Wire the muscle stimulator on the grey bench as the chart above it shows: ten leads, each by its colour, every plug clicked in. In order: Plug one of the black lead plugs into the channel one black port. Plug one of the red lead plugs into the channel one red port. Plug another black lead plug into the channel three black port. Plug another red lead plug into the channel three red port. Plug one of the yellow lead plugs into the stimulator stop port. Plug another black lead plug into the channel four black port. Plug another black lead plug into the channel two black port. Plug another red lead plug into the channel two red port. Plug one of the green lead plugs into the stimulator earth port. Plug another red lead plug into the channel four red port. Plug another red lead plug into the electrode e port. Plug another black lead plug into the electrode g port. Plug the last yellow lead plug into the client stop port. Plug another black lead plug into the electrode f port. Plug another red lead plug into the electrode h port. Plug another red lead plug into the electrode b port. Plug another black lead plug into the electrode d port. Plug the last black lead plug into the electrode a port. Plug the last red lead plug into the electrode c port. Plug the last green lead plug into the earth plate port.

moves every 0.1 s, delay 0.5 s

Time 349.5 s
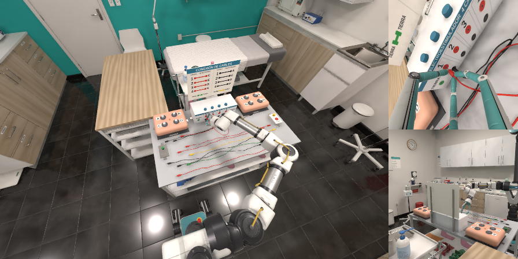C557 R525726416477571566523570432015t500478700i508505701m492506701e608660310

R498498504
R498497505
hold
hold
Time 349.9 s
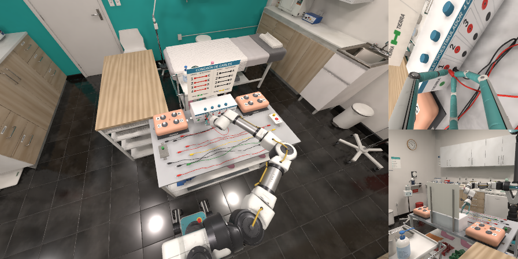C557 R524727418477571566523570432015t500478700i508506701m492506701e607660311

hold
R499498500
R500498497
R501498492
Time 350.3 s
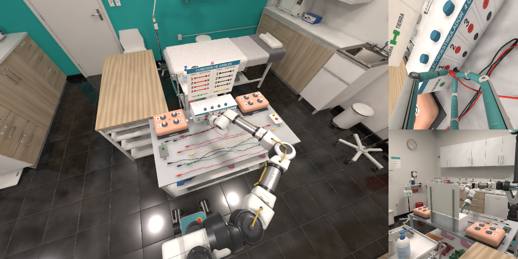C557 R524727419477572566523570432019t500478700i508510701m492510701e606660312

R502498488
R503498487
R503498487
hold
hold
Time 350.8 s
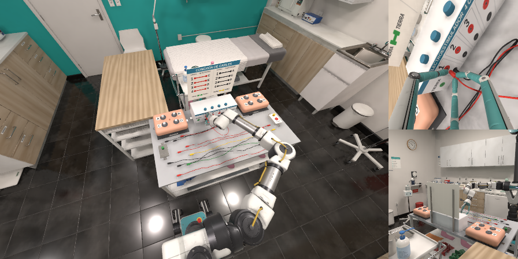C557 R524727418477572566523570432018t500478700i508509701m492509701e607660311

hold
hold
R499497499
R500496501
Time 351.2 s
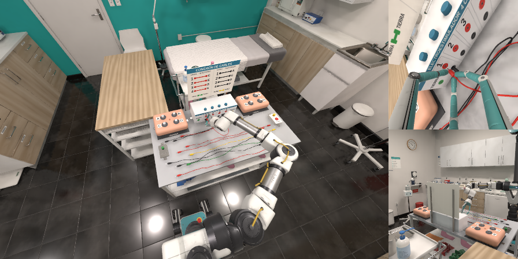C557 R526727415477571566523570432016t500478700i508506701m492507701e609660309

R499495502
R499495504
R498496505
R497497506
R497499505
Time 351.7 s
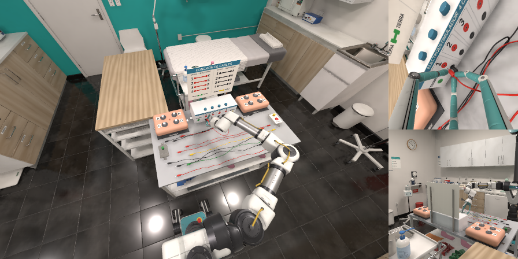C557 R526726414477571566523570432016t500478700i508506701m492507701e609660309

R497501504
R496502502
R496502502
R496502502
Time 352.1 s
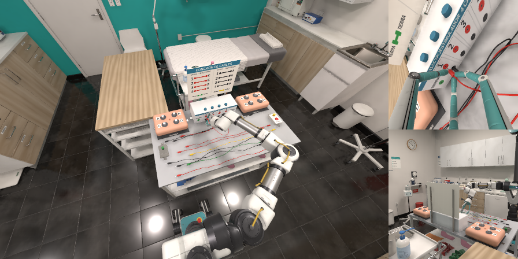C557 R525725416477571566523570432016t500478700i508506701m492507701e608660310

R497500503
R498499504
R498498505
R499497503
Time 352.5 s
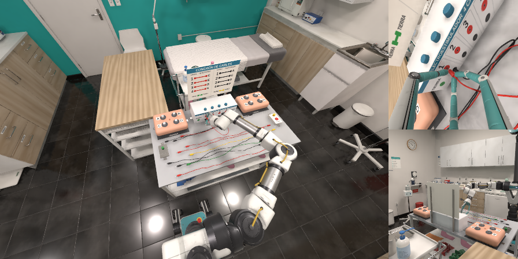C557 R525726418477571566523570432016t500478700i508506701m492507701e607660311

R499497502500500500500
hold
hold
hold
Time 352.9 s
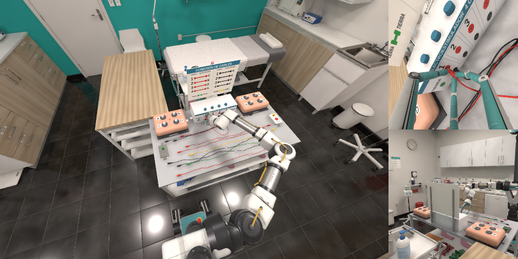C557 R524727419477572566523570432017t500478700i508508701m492508701e606660312

R498497502
R497497503
R496496505
R496495506
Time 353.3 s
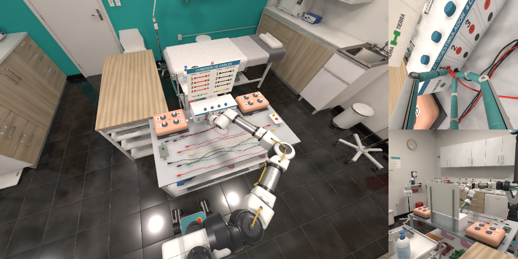C557 R524727420477572566523570432017t500478700i508509701m492509701e606660312

R496495507
R496495508
R495495509
R495495510
R495495511i493492498
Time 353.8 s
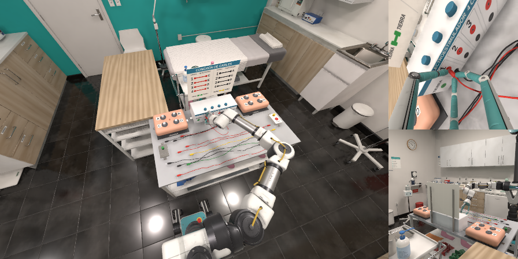C557 R524726420477572566523569432018t500478700i508509701m492509702e605660313

R495495511i493490498m508490497
Rt500498500i496494498
Rt500495500i495494498m508491497
Rt500493501m505494498
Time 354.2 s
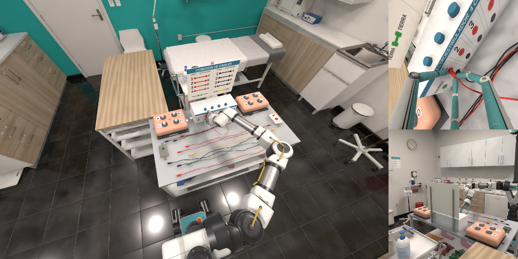C557 R523725422477572565523569431022t500478700i507513701m492513702e603660314

hold
hold
R497497505t500498501i497496499m503496499
R497498503t500499500i500499500m500499500
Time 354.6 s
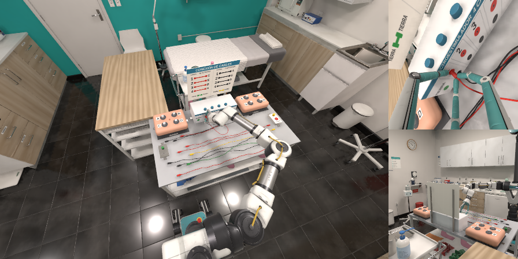C557 R522725424478573565523569431022t500481699i508515701m492514702e602660315

R498499500i501500500m499500500
R500501496t500496500i502499500m498499500
R501501492501500500500t500495500i502499500m498499500
R502500488i502500500m498500500e508498494
R504495484t500497501
R508488481500501500500t500499501i505498499m495498499
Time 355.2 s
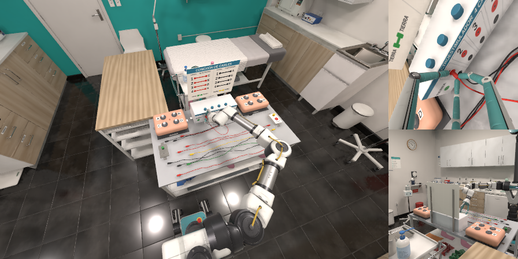C557 R522725424477572565523569432026t500482698i509518701m492517701e602660315

R516481479500504500500t500500501i505496499m493496499
R525476480501508500500t500502501i504495499m495495499
R538475483501513499500t500503500i502496499
R549477488501517499500t500504500m500498499
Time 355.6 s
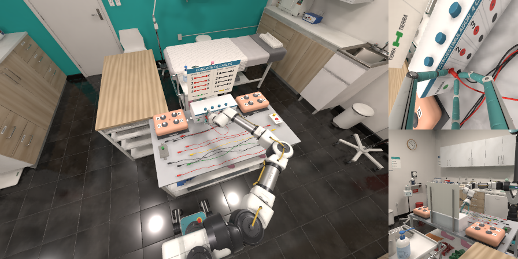C557 R523725420477572566523570432030t500477698i512517701m490517701e605659312

R558482495502520499500t500502500
R563487501502522499500i500499500m500499499e516497483
R565494506502523499500e513499486
R565498509502523499500e509500490
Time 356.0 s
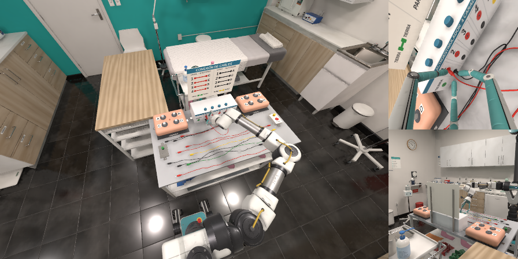C557 R531718415482571568518570431029t500478699i516512700m483512700e611657307

R565502511502523499500e506500493
R565504512502523499500
R564507513502524499500
R564511514502524499500
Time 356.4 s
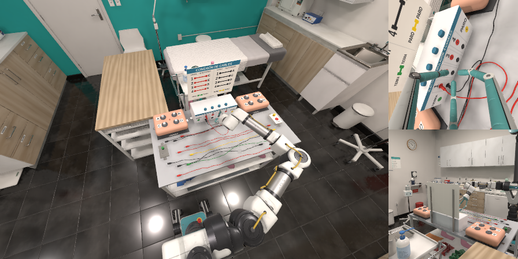C557 R552714415499570572502572430026t500480699i517510700m484510699e617656301

R563514516503523499500
R562517516503523499500
R560520517503523499500
R558524516502522499500e484506518
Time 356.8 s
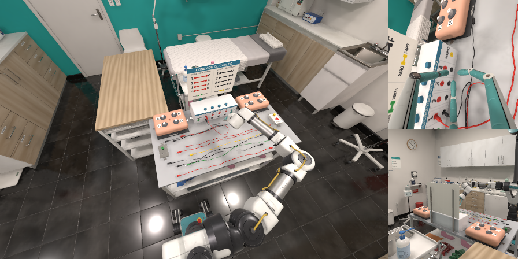C557 R575715419518568571485573433026t500480699i517510700m484510699e619656299

R555526516502521499500
R550527514502518499500
R543526512502513499500
R535524509501508499500
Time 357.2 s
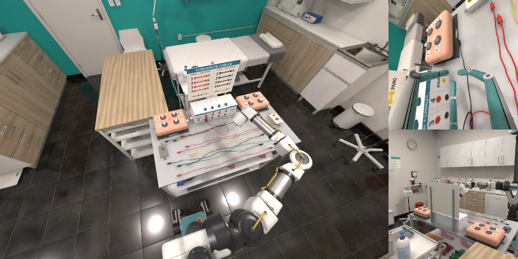C557 R597721424536566565468575442026t500480699i517510700m484510699e617658301

R525518506501504499500
R516512503
R508506501
R503502500
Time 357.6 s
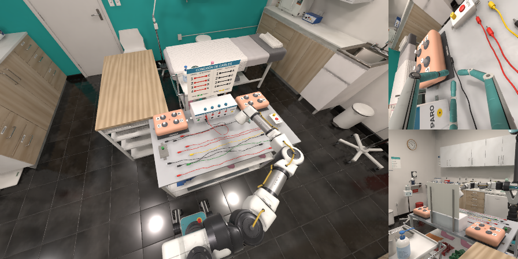C557 R615730429550565557457576451026t500480699i517510700m484510699e612661306

hold
hold
hold
Rt500497500i496498500m503498500
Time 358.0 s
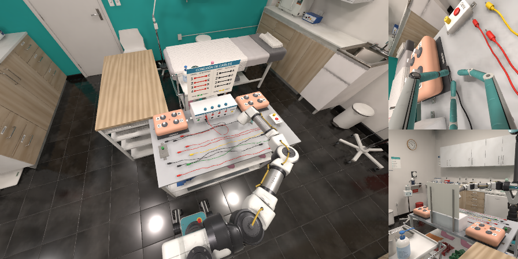C557 R622736431552564556456576453026t500480699i517510700m484510699e610663308

hold
Rt500498500i496497500m503498501
Rm503498500
Rm502498500
hold
Ri499500500
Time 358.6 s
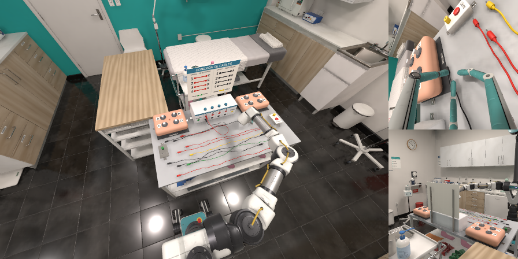C557 R622736432552564556456577453025t500479699i515509700m485509699e610663308

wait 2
R501499504500496500500
R503501510500492500500
R505504518500486500500
R507506523500482500500
R507506523501482500500
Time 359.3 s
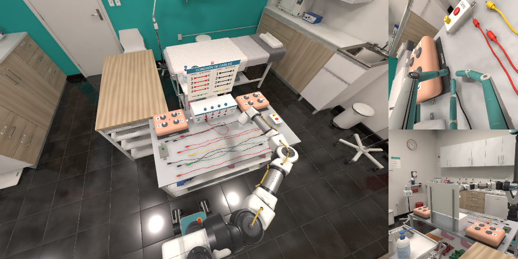C557 R622736432552564556456577453020t500478699i511507699m488507699e610663308

R506507519501485500500
R503507512501490500500
R501508505
R499508500
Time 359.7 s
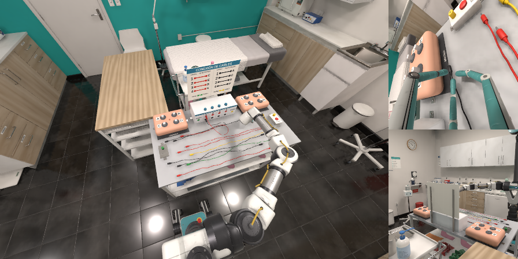C557 R623738437545565562463576447020t500478699i511507699m488507699e610664308

R499507497
R501505494
R502502491
R504500487
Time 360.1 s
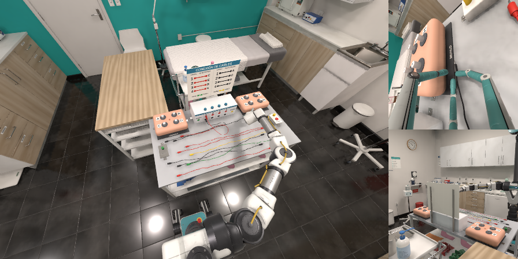C557 R624741443536565567470576443020t500478699i511507699m488507699e609667308

R505499484i501500500
R507499481i501501500
R507499480i502502500
R507497482i502502501
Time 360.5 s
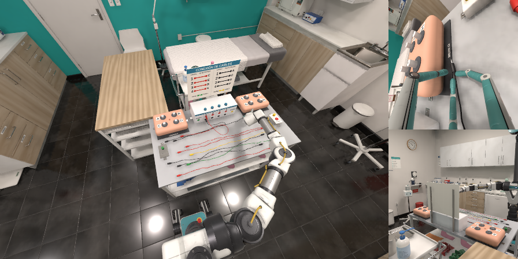C557 R625743442536564568470577443019t500478699i511506699m489506699e610668307

R505494485i502503501
R502489490500501500500
R497485494500503500500i500501501
R489483495500509500500i499499500
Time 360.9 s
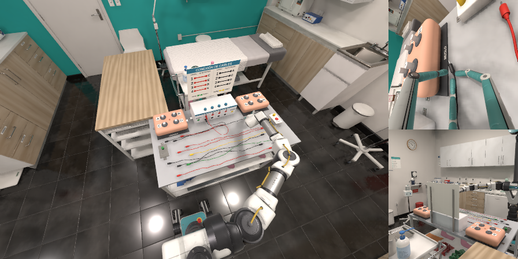C557 R627743437536564568471577443019t500478699i511506699m488505699e614667303

R483484494500515500500e486494516
R480485494500517500500i499498499e483493518
R483487493500516500500
R489490495500511500500
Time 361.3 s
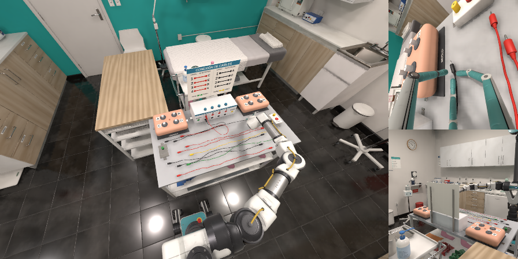C557 R628741434536564567470577443021t500478699i513509700m488506699e617666300

R494494496
hold
hold
hold
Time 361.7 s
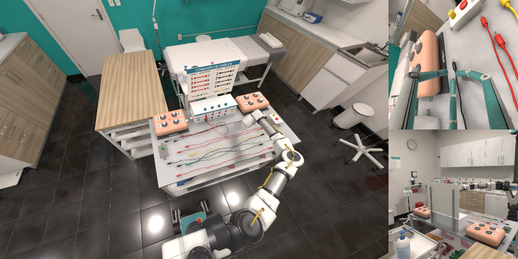C557 R624737432547564561461576449020t500478699i512507699m489506699e614663304

hold
hold
hold
hold
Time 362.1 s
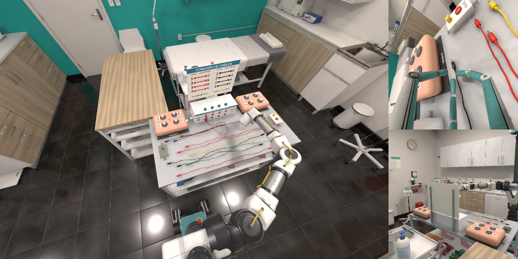C557 R623736431550564558458576451020t500478699i512506699m489506699e612663305

hold
hold
hold
R499491498
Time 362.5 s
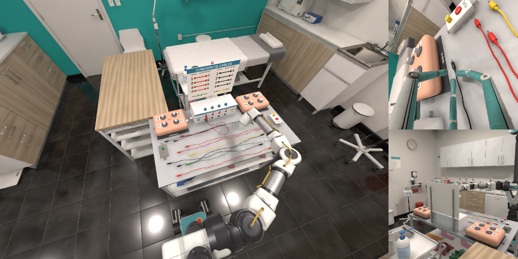C557 R623736431550564558458576451020t500478699i512506699m489506699e612663305

R499482498
R500466496
R501451495
R501439492
